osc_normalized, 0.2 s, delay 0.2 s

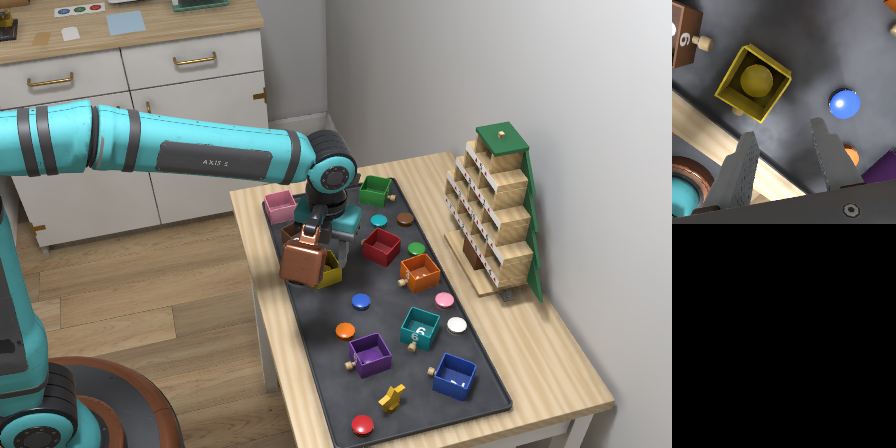R 637 74 100, 0 1 -100, 88 -47 -1, 44. Camera 487 -849 1050, 13 72 -68, 98 -18 -1

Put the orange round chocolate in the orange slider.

[0.012, -0.166, -0.069, -0.001, 0.003, -0.002, 0.20]
